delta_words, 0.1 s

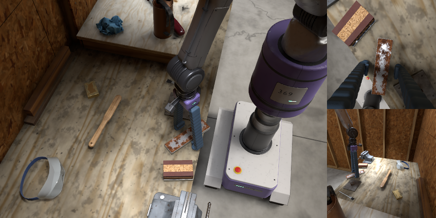R 95 1112 639, 8 99 7, -60 0 80, 86. Camera 1139, 0 83 56, 100 0 0

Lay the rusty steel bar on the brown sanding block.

R right 1 down 4 away 1 tipaway 0
